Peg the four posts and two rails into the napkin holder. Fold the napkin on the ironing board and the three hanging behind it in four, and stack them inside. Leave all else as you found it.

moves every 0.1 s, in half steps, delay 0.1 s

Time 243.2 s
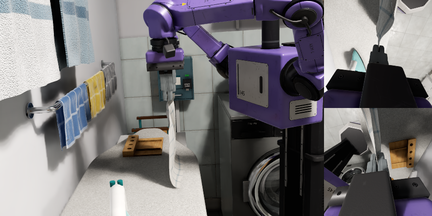C514 R504561554500600494400500505006e517502640 L501556498501600506600499495002e582501482

R461542501e478524497 L460542501
R461542503 L461542503
R461542503 L461542503
R461542503 L461542503
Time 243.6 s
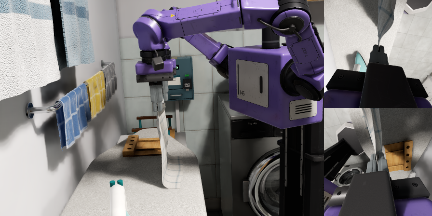C514 R497568554500600495400500505006e513507639 L494563498501600506600499495002e575505483

R461542501 L461542501
R461542501 L461542501
R461542503 L461542501
R461542503 L461542503
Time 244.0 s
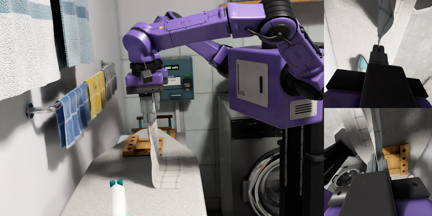C514 R490575555500600495400500506006e509511638 L486570499501600506600499495002e568509485

R461540503 L461540503
R461540503e482528496 L461540503
R461542501 L461540501
R461542501 L461542501
